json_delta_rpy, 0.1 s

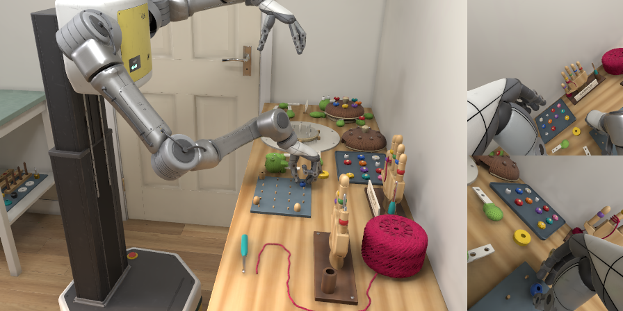R 661 10 39, 0 -1 -100, 95 32 0, 21, tips 16 32 134, 25 69 135, 7 69 135, -11 43 71. L 556 86 439, 0 0 -100, -100 0 0, 104, tips 9 10 133, 25 -112 135, 6 -113 135, -11 -113 131. Base. Camera 720 -1289 731, -20 88 -43, 98 22 0

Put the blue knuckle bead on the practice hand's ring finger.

{"right": {"position": {"x": 0.2, "y": 0.3, "z": -2.1}, "grip": 0.21}}
